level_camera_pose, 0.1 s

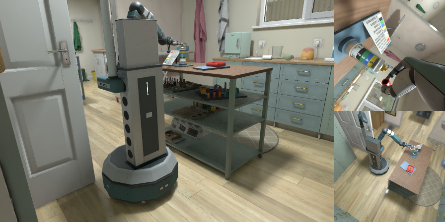R 124 22 2029, 94 13 32, -31 -8 95, 9, tips 15 29 124, 15 62 126, 6 45 63. Base. Camera 1050, -1 30 95, 100 4 0
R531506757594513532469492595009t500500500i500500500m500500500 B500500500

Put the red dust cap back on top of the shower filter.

R533501764594495533466495594000t501509498i501492498
